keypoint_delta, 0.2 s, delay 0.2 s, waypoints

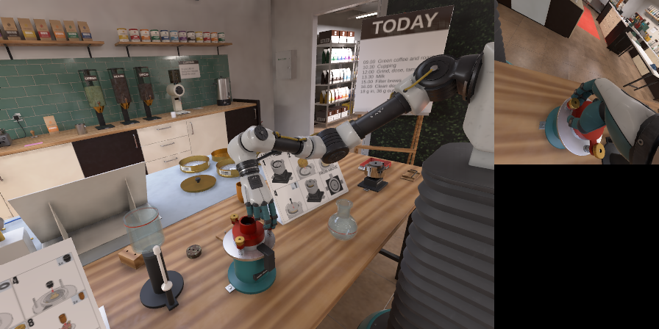R 24 401 558, 5 100 1, 28 -1 -96, 32, tips 15 25 124, 26 75 126, 6 69 125, -10 40 66, -21 39 59. Base. Camera 1380, -3 37 93, 100 7 0

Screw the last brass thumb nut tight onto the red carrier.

R507498501494499488483500514t501511497i497490498m500494498r500500498l500500498 B499500499
